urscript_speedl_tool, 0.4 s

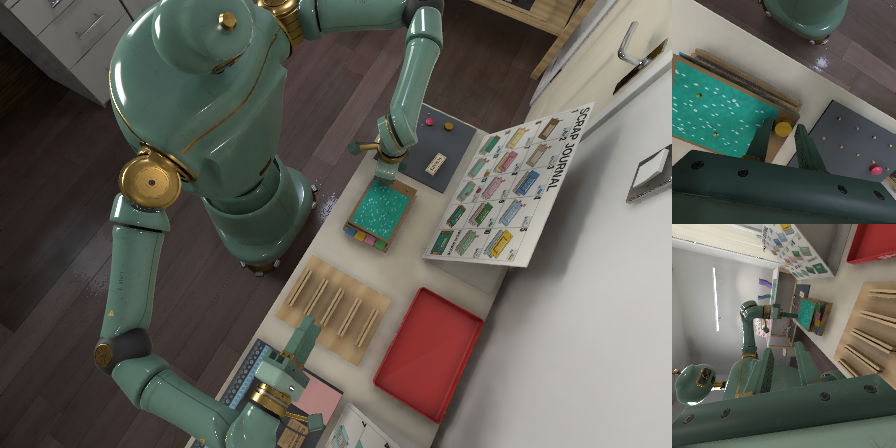R -49 697 25, 46 21 86, 24 90 -35, 30. L 121 845 408, -1 100 0, 26 0 96, 32. Base. Camera 920, 0 95 31, 100 0 0

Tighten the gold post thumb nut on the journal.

speedl(in_tool([0.000, 0.000, 0.000, 0.00, 0.00, 0.00]), a=5) # right
rq_move(186) # right
speedl(in_tool([0.002, -0.001, 0.002, 0.00, 0.00, -2.17]), a=5) # left
rq_move(181) # left
set_base([0.000, 0.000, 0.000])
